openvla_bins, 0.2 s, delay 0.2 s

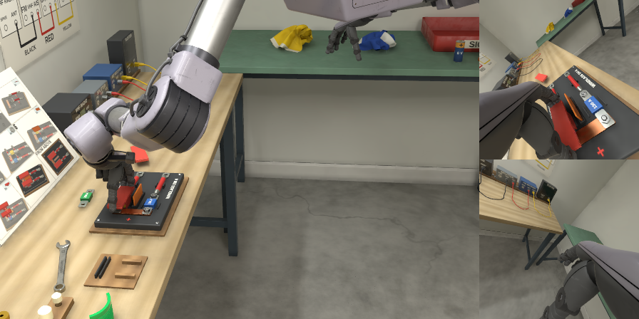R 332 -338 1778, 3 89 46, -64 -34 69, 96, tips 15 -12 123, 26 105 124, 5 106 125, -16 106 122, -40 102 103. L -273 82 1286, -1 89 45, -13 45 -88, 85, tips 13 2 124, 25 -98 126, 5 -98 125, -12 -43 56, -28 -40 51. Base. Camera 704, -3 -89 -46

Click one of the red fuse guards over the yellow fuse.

128 128 128 128 128 128 255 128 128 128 128 128 128 128 128 128 128 128 128 128 128 128 128 131 130 128 128 128 186 128 128 128 128 128 128 128 128 128 128 128 128 128 128 128 128 128 128
